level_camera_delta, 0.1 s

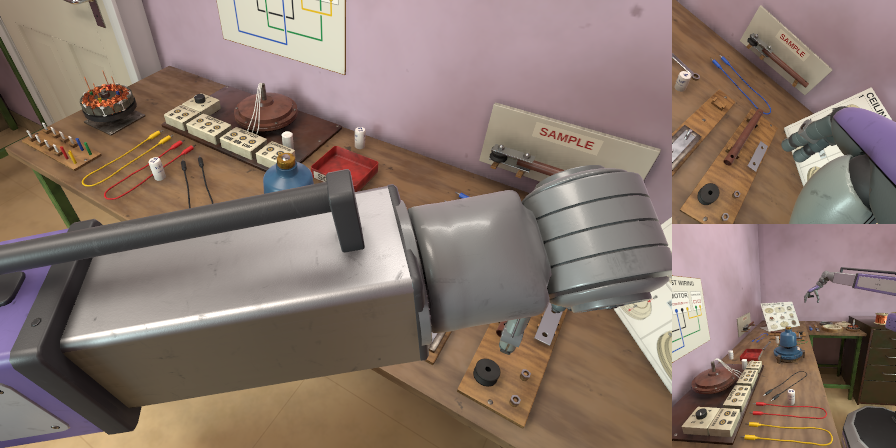R 193 389 276, 0 100 0, 59 0 81, 91, tips 15 -5 122, 24 100 120, 6 101 123, -9 31 78, -18 33 71. Camera 696, -1 70 71, 100 1 0

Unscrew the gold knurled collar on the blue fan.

R469506542500509500482t500511500i500491503m500489500r500500499l501500500
